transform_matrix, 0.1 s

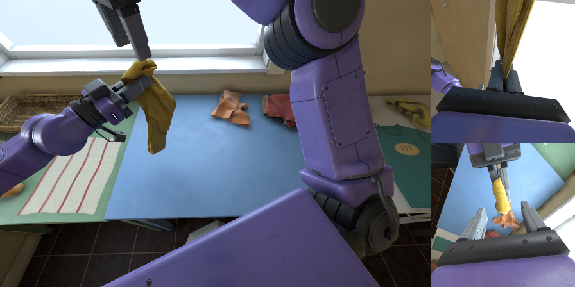R 496 -12 1267, 0 0 -100, 91 41 0, 69. L 496 -6 1189, 41 -91 7, 91 41 -1, 10. Base. Head -24 57. Camera 113 -28 1433, 49 -22 -84, -41 -91 0
right matrix: -0.408 0.913 0.003 0.496 0.913 0.408 0.003 -0.012 0.001 0.003 -1.000 1.267; gripper: 0.069
left matrix: 0.022 0.914 0.405 0.496 -0.068 0.406 -0.911 -0.006 -0.997 -0.007 0.071 1.189; gripper: 0.010
base: 0.000 0.000 0.000
head: -0.419 1.002

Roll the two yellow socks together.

right matrix: -0.408 0.913 0.005 0.506 0.913 0.408 0.000 -0.033 -0.001 0.004 -1.000 1.288; gripper: 0.081
left matrix: 0.072 0.913 0.402 0.497 -0.042 0.405 -0.913 -0.007 -0.997 0.048 0.067 1.189; gripper: 0.005
